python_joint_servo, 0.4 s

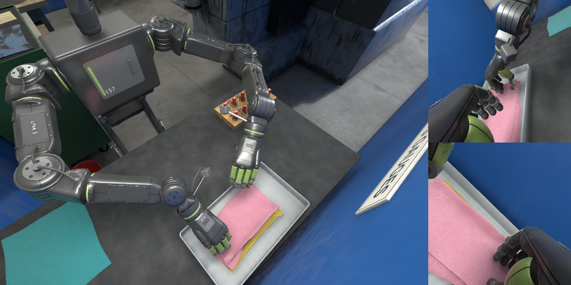R joints 85 17 -102 69 -133 47 -117, 670 -41 26, 17 0 -98, 96 20 17, 27, tips 15 25 124, 21 68 126, 4 68 125, -12 68 122, -28 70 109. L joints 71 42 -68 85 95 -52 -24, 579 117 103, 9 -20 -98, -52 83 -22, 59, tips 15 -10 124, 21 -83 125, 4 -84 125, -12 -84 121, -28 -87 109. Torso joints 398. Base. Camera 755 -117 705, -44 35 -83, 64 77 -1
right.servo_j([1.482, 0.295, -1.780, 1.209, -2.327, 0.814, -2.037])
right.gripper.move(0.027)
right.move_thumb(0.015, 0.025, 0.124)
right.move_index(0.021, 0.068, 0.126)
right.move_middle(0.004, 0.068, 0.125)
right.move_ring(-0.012, 0.068, 0.122)
right.move_little(-0.028, 0.070, 0.109)
left.servo_j([1.248, 0.729, -1.178, 1.475, 1.659, -0.908, -0.422])
left.gripper.move(0.059)
left.move_thumb(0.015, -0.010, 0.124)
left.move_index(0.021, -0.083, 0.125)
left.move_middle(0.004, -0.084, 0.125)
left.move_ring(-0.012, -0.084, 0.121)
left.move_little(-0.028, -0.087, 0.109)
torso.move(0.398)
base.move(0.000, 0.000, 0.000)

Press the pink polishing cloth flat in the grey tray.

right.servo_j([1.482, 0.298, -1.780, 1.216, -2.332, 0.816, -2.032])
right.gripper.move(0.029)
right.move_thumb(0.015, 0.024, 0.124)
right.move_middle(0.004, 0.068, 0.126)
left.servo_j([1.220, 0.529, -1.089, 1.080, 1.881, -1.088, -0.972])
left.move_index(0.021, -0.084, 0.125)
